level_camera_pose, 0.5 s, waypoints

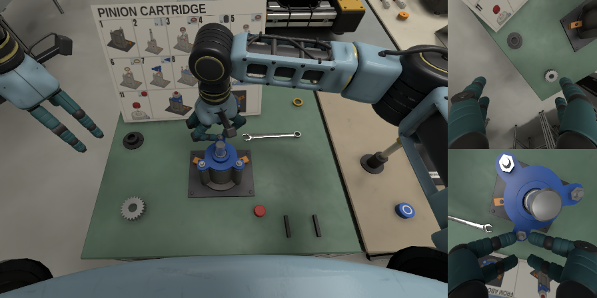R -17 442 296, 0 100 0, -93 0 -37, 13, tips 19 -15 109, 19 15 109, -19 14 109, -19 -14 109. L -294 327 244, 0 100 0, 81 0 -58, 112, tips 19 66 131, 19 -65 131, -19 -65 131, -19 65 131. Base. Camera 542, 0 87 49, 100 0 0
R496610324500600500407500463013t500500500i500500500m500500500r500500500 L426582311500600500581500442112t500500500i500500500m500500500r500500500 B500500500

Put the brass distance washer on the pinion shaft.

R500605326500600500407500463035t500489501i500511501m500511501r500488502 L426582311500600500581500442083t500481500i500517499m500517499r500483499
